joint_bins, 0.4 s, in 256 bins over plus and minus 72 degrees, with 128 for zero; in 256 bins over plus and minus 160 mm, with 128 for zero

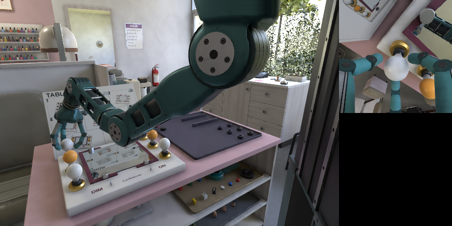R joints 20 49 69 6 -77 -166, 666 -159 93, 12 23 -97, -89 46 0, 52, tips 0 -34 152, 30 17 152, -30 17 152. Torso joints 647. Base. Camera 64 347 427, 32 -90 -30, -95 -32 -2

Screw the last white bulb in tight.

128 128 128 128 128 128 76 128 132 128 125 126 128 131 126 128 128 128 128 128
